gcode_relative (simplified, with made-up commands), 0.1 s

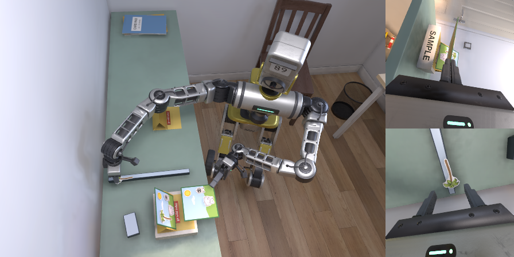R 493 -580 88, 2 -9 -100, 94 33 -1, 67. L 459 -167 100, 90 -43 0, 0 0 100, 0. Base. Camera 892 -221 1142, -55 -7 -83, -21 98 6

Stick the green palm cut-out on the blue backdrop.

T2 G91 G1 X0.0 Y0.0 Z0.0 A0.0 B0.0 C0.0 S0.0
